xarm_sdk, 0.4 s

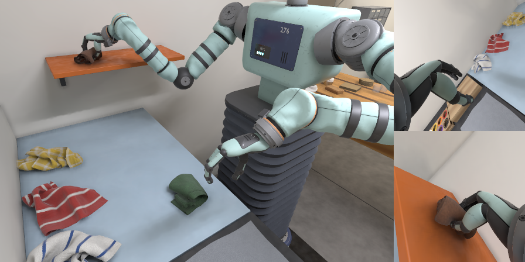R 538 -497 1156, 27 -35 -90, 55 -71 44, 17, tips 9 22 104, 18 51 105, 3 53 105. L 461 240 1066, 24 -7 -97, -94 25 -25, 52, tips 12 -7 105, 18 -71 106, 4 -72 105. Base. Camera 729 511 1414, -49 -69 -53, -82 56 3
right.set_servo_cartesian([537.7, -497.5, 1155.7, 153.7, -0.2, 37.9])
right.set_gripper_position(178)
right.move_thumb(9.4, 22.1, 103.8)
right.move_index(17.6, 50.7, 104.9)
right.move_middle(2.9, 52.5, 105.5)
left.set_servo_cartesian([461.4, 240.0, 1065.8, -165.4, -0.1, -104.8])
left.set_gripper_position(547)
left.move_thumb(12.4, -7.2, 104.6)
left.move_index(18.2, -71.3, 105.6)
left.move_middle(3.5, -72.0, 105.3)
base.move(0.0, 0.0, 0.0)

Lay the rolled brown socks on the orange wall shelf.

right.set_servo_cartesian([535.3, -494.7, 1151.6, 153.1, -0.3, 37.9])
right.set_gripper_position(20)
right.move_thumb(13.6, 36.0, 100.9)
right.move_index(17.6, 40.8, 101.9)
right.move_middle(3.2, 46.6, 103.2)
left.set_servo_cartesian([461.5, 240.2, 1066.1, -165.4, -0.1, -104.8])
left.set_gripper_position(551)
left.move_thumb(12.4, -6.9, 104.6)
left.move_index(18.1, -70.6, 105.6)
left.move_middle(3.6, -72.2, 105.3)
